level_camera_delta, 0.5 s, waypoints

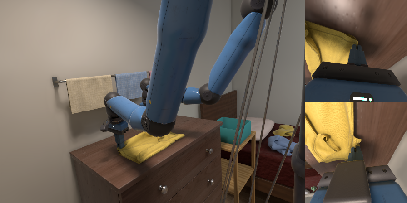R -43 294 932, -3 99 13, -79 -10 60, 4. L -185 332 766, 0 99 13, -82 -8 57, 3. Base. Camera 558, -2 18 98, 100 10 0

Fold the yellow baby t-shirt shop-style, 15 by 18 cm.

R525495470517519508496 L508498490518527505497 B500500500
